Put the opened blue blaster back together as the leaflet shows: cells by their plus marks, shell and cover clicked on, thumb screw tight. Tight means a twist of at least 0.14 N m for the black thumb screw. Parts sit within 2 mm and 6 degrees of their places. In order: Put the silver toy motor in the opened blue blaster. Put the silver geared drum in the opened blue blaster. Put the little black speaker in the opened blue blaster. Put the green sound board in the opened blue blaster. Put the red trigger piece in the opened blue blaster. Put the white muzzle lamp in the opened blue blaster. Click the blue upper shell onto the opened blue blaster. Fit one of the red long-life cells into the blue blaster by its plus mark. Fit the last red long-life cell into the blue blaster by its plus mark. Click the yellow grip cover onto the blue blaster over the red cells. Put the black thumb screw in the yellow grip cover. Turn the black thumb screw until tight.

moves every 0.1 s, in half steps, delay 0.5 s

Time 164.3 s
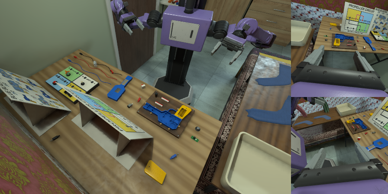C551 R487617484562546436429497429094e458651579 L597614407437547438429496570094e699626474

hold
B505500504
B518500515
B535501530
L500504490 B548502542
R500504488 B554502546
B550502541
L502498504 B539501532
B521500518
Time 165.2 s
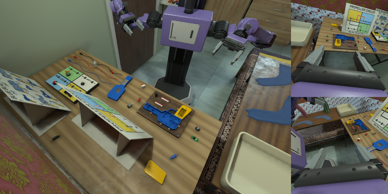C551 R487617479563546437431497428094e457651575 L599613405438546436427496568094e699626474

R500496508 L498496508
L498496508
hold
hold
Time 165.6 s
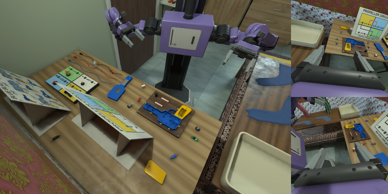C551 R490618445571546447441498419094e447651535 L610614385447547429419496558094e701626469

R500502496
hold
hold
hold
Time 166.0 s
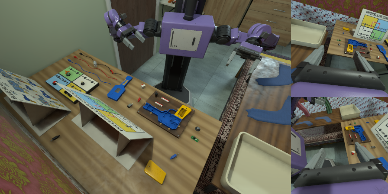C551 R490617444571546447442497419094e446651532 L611613386448546429418496557094e701626468

L496500500502500504500
L490502502508502510500
L480502506518502520500
L470500509529502529500
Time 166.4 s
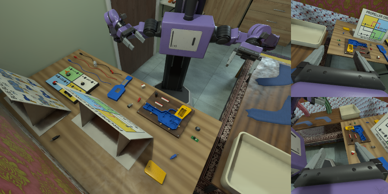C551 R490617444571546447442497419094e446651532 L611614385448547429418496557094e701626468

L458498511539502541500
L448492513549502551500
L440484515561502563500
L436472515573500573500
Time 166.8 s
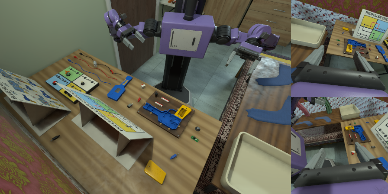C551 R490617443571546447442497419094e446651532 L610614385445547431419490558094e701626468

L432458511586496582500
L432442501596492590500
L434426489606488596500e483454466
L439412471618482602500e481456462
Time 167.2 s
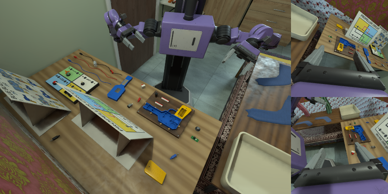C551 R490617443571546447441497419094e446651532 L602613387433547443426457552094e700621466

L449402451628480605500
L460398425638476609500
L474402398644472613500
L487414372650468615500
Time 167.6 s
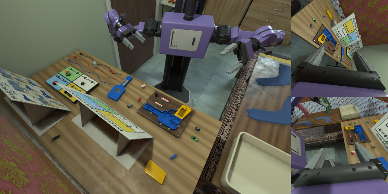C551 R490617443571546447441497419094e446651532 L591605388414535462457411515094e698614462

L501436352656466617500
L511462338658464617500
L519496330660462617500
L521530332660460615500
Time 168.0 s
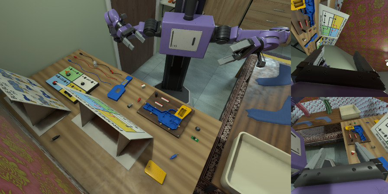C551 R490617443571546447441497419094e446651532 L584590379406507466514418445094e694606454

L521566342660458613500e443480441
L517598360658456609500e441486441
L508624384654454603500
L496644410650452597500
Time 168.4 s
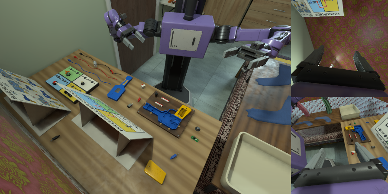C551 R490617443571546447441497419094e446651532 L584582354417489446554509416094e687601445

L485656438646450589500
L471660467642450579500
L462658495635450567500
L450648521627452557500
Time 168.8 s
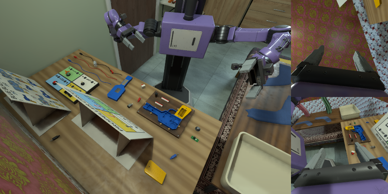C551 R490617443571546447441497419094e446651532 L587594331436504423534591476094e677598436

L445632541617456546500e435500463
L441612555605462538500e439500469
L443592559593468528500e443502473
L447570559578474522500e452502479
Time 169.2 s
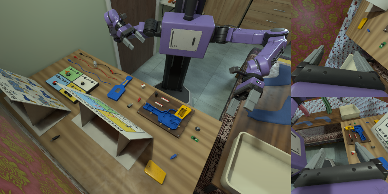C551 R490617443571546447441497419094e446651532 L583619323448540425486583554094e667599427

L455550553562480517500
L467534541546486511500
L481518526528492507500
L490508514514496504500
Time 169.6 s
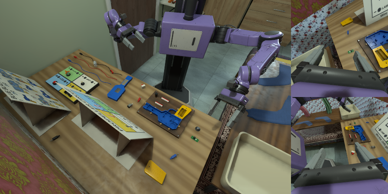C551 R490617443571546447441497419094e446651532 L574639330450568447456532584094e657599422

hold
hold
L500500500
hold
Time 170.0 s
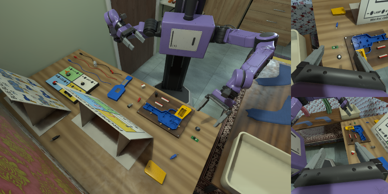C551 R490617443571546447441497419094e446651532 L568645337448578464446504584094e653599420

R500500500500500500460
R500502494502504504460
R498508488506508508460
R493520472516520518500
R487532456527532529500
R483546438539546539500
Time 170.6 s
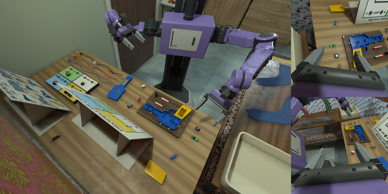C551 R490617443571546447442497419094e446651532 L568646338448578466445500584094e652600419

R478554424551556547500
R476562418561562549500
R474562416567566547500
R476562418571568541500
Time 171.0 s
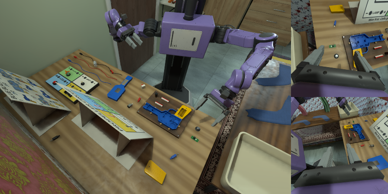C551 R489619441565552445437498422045e444646531 L568646338448578466445500584094e652600419

R478558422573568535500
R480558420567570525500
R484558414552572515500
R486558404526576507500
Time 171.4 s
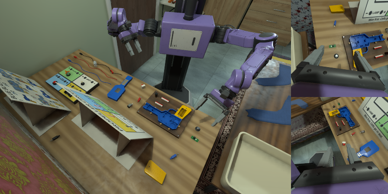C551 R486628430534580450418500443045e437624520 L568646338448578466445500584094e652600419

R486560392496578502500
R484560384470580505500
R482562376450582509500
R480560374440580517500
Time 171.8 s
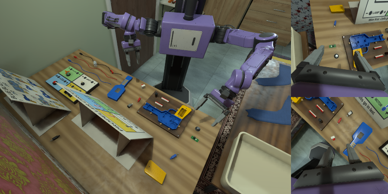C551 R482637417505598479403500477045e440601497 L568646338448578466445500584094e652600419

R480560376438578523500
R480562390444570525500
R482564410454560525500
R487562436468544521500
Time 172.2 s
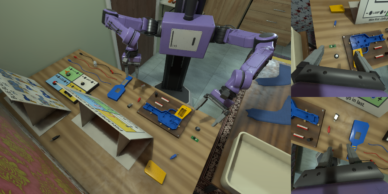C551 R480647400494598479402498519045e444599485 L568646338448578466445500584094e652600419

R491556460480528514500
R496542480488514508500e513520472
R498526492494506504500
R498512498
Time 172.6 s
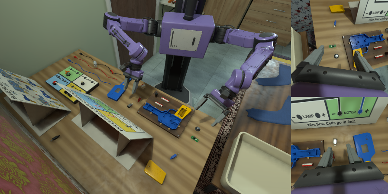C551 R476656381469586459419499558045e450600473 L568646338448578466445500584094e652600419

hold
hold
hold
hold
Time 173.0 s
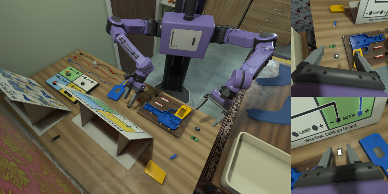C551 R475665374455578456429500571045e453603466 L568646338448578466445500584094e652600419

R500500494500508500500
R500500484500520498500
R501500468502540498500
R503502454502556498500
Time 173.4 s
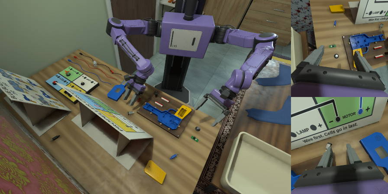C551 R475666374455577455430500571045e453603466 L568646338448578466445500584094e652600419

R505500444502568498500
R509500444502570496500
R509500454500560496500
R507500468500544498500
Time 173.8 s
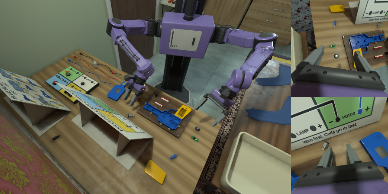C551 R474666373453577458434500575045e456603462 L568646338448578466445500584094e652600419

R506500482500526500500
hold
hold
hold
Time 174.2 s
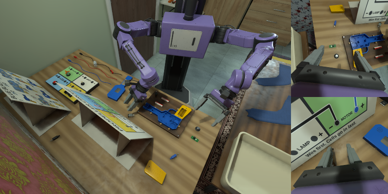C551 R475666364442579478464500593045e472604448 L568646338448578466445500584094e652600419

hold
R500500494498502502483
R500502488498504504500
R500510482498508508500
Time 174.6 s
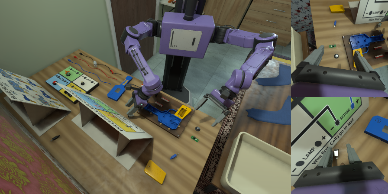C551 R476666361440579488479500598045e478606445 L568646338448578466445500584094e652600419

R500518480498508508500
R502528482498508508500
R500534488
R500534494
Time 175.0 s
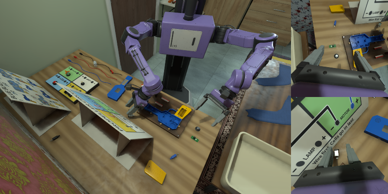C551 R476666361440579488480500598028e479607444 L568646338448578466445500584094e652600419

R500528498
hold
R500508500
hold
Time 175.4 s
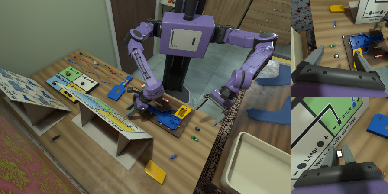C551 R476669358436576490484500599028e485610441 L568646338448578466445500584094e652600419

hold
R500500500500500500489
hold
hold
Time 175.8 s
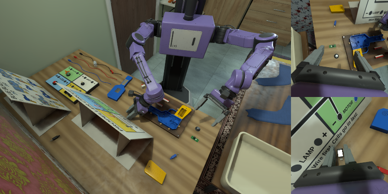C551 R476674357435576490485500599028e485613440 L568646338448578466445500584094e652600419

R500500500500500500497
hold
hold
R500490500
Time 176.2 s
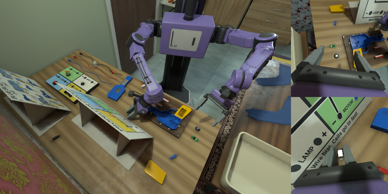C551 R476674357435576490485500599019e485613440 L568646338448578466445500584094e652600419

R500474500
R500444500
R500418502
R500414502
R500426502
R500454500
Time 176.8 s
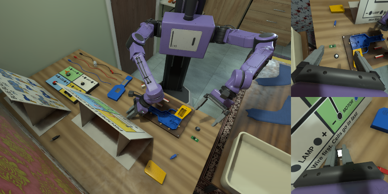C551 R476673357435576490485500599019e485612440 L568646338448578466445500584094e652600419

hold
hold
hold
hold
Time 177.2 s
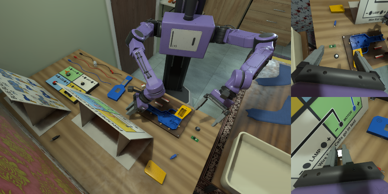C551 R476663357435576490485500599019e485607441 L568646338448578466445500584094e652600419

R508500498500492500500
R516500496500482500500
R534500489500464500500
R550500485500446500500
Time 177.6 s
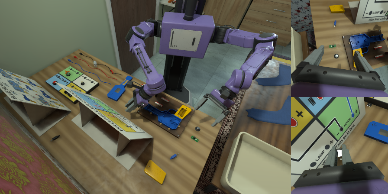C551 R476658357435576490485500599019e486604442 L568646338448578466445500584094e652600419

R570500479500426500500
R584498476500410500500
R594498474500402500500
R600500476498396498500
R604500478500396498500
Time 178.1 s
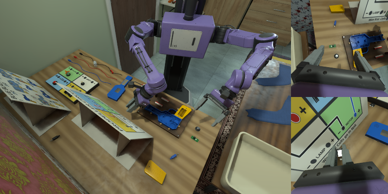C551 R479658356437576483474500596019e483603443 L568646338448578466445500584094e652600419

R606500480500394498500
R606500480500394500500
R606500482498394498500
R606500484498396498500
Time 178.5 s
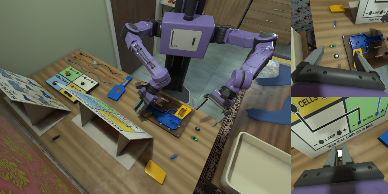C551 R492658352451575456432499574019e474602448 L568646338448578466445500584094e652600419

R606500488498396498500
R606498490500396498500
R604498492500396498500
R600502494500398498500
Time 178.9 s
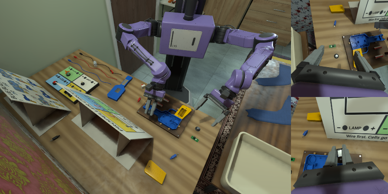C551 R508658349483576437403499525019e468605451 L568646338448578466445500584094e652600419

R592508496498406498500
R578518498498420498500
R562526501498438498500
R540532501500460498500
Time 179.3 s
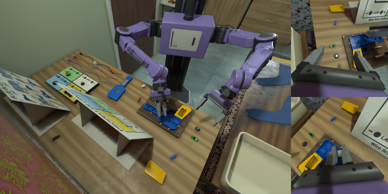C551 R525658347520576438405499469019e468611450 L568646338448578466445500584094e652600419

R522532502500478498500
R508526500
hold
hold
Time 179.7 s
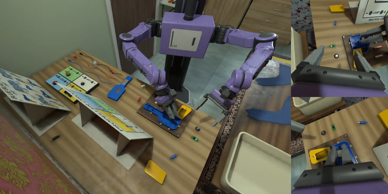C551 R539659346547576455432500427019e475618444 L568646338448578466445500584094e652600419

hold
hold
hold
hold
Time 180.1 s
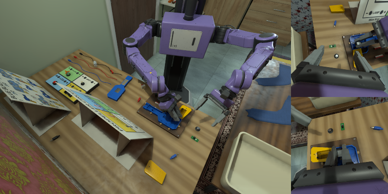C551 R543664346553576462442500418019e477621443 L568646338448578466445500584094e652600419

R500502498
R500504496
R502506496
R502508496
R502514498
R502518498
R500520500
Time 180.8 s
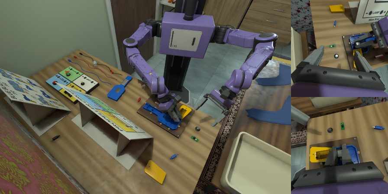C551 R543665346553576462442500419019e477621443 L568646338448578466445500584094e652600419

R500516500
R500510500
hold
R500502500
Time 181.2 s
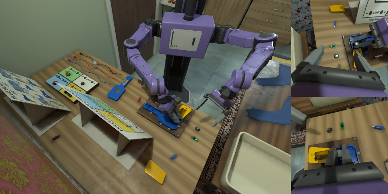C551 R543667345553576462442500419019e478623442 L568646338448578466445500584094e652600419

hold
hold
R500502500500502500515
R500502500500502500503
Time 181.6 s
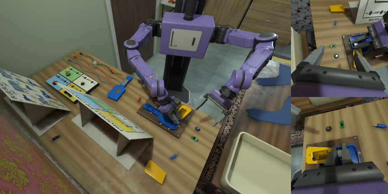C551 R543669345553575462442500419019e478624442 L568646338448578466445500584094e652600419

R504502504502500500500
hold
hold
hold
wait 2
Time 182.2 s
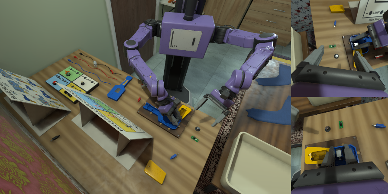C551 R543669345553576462441500419022e478624442 L567646338448578466445500584094e652600419

R500496500
R500490500
R500480500
R498468502
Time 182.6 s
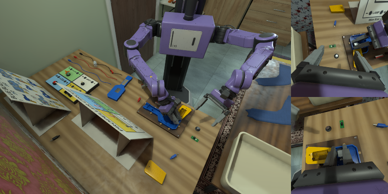C551 R543669345553576462442500419022e479624442 L568646338448578466445500584094e652600419

R488458510500502500500
R474452523500504500525
R451456545500506502500
R427466565500508502500
R404480586502510502500
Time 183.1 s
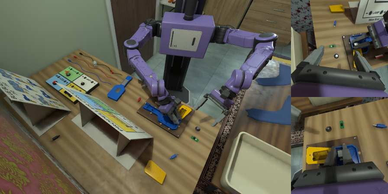C551 R543667345553576462442500419022e478622442 L568646338448578466445500584094e652600419

R386490602502514502500
R376498612504514502500
R370500617502514502500
R370500619504514502500
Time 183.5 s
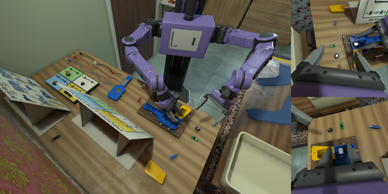C551 R539660349552576461440500420047e470618447 L568646338448578466445500584094e652600419

R370502619504516502500
R370502619504516502500
R370502619504516502500
R370502619504514502500
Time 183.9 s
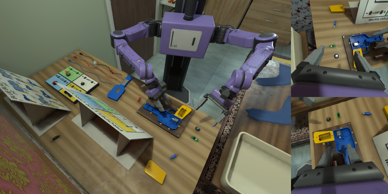C551 R522658365548577457434499425047e451616464 L568646338448578466445500584094e652600419

R370502619504514502500
R370502619504514502500
R370502619504514502500
R370502619504516502500
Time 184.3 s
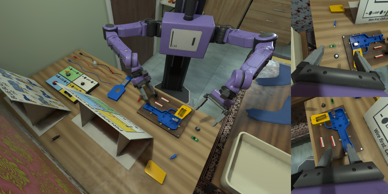C551 R501658384543577454428499431047e439618488 L568646338448578466445500584094e652600419

R370502619504516502500e525528640
R370502619504516502500e535520629
R368502619504514502500
R368502619504514502500
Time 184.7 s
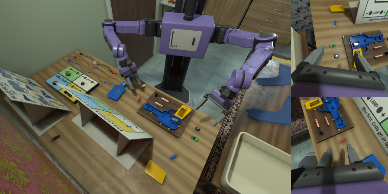C551 R481658402539578451422499437047e436622513 L568646338448578466445500584094e652600419

R368502619504516502500
R368502619504516502500
R368500619504516502500
R368500619504516502500
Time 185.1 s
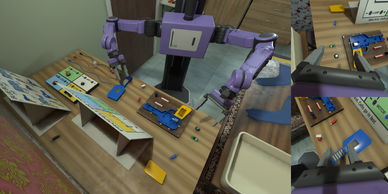C551 R460658421534579449417500445047e441626535 L568646338448578466445500584094e652600419

R370502619504516502500e535490547
R372506617504516502500
R378510610504514502500
R394518596504512502500
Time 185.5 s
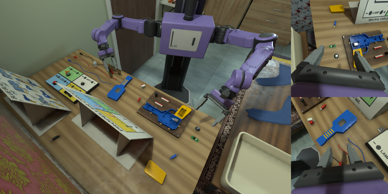C551 R440659440529580447412500452047e449629549 L568646338448578466445500584094e652600419

R415528576504510502500
R443534553
R465536531
R482526514
